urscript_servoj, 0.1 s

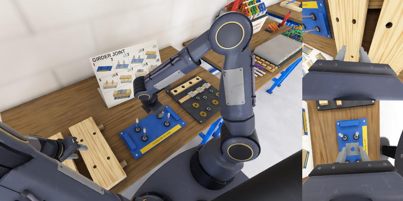R joints -29 36 -1 112 -42 63 -32, 383 -123 143, 0 -38 -92, -100 -1 0, 39. L joints 6 29 -19 110 26 40 136, 429 252 97, 11 -42 -90, 5 91 -42, 42. Torso joints 582. Base. Camera 43 192 760, 51 -41 -76, -59 -80 3
servoj([-0.5123, 0.6351, -0.0126, 1.9516, -0.7251, 1.0911, -0.5538]) # right
rq_move(164) # right
servoj([0.1012, 0.5136, -0.3327, 1.9255, 0.4504, 0.7058, 2.3691]) # left
rq_move(158) # left
set_torso([0.582])
set_base([0.000, 0.000, 0.0000])

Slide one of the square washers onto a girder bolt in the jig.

servoj([-0.6121, 0.7214, 0.0395, 1.8773, -0.6615, 1.1428, -0.4607]) # right
rq_move(255) # right
set_base([0.000, 0.000, 0.0001])
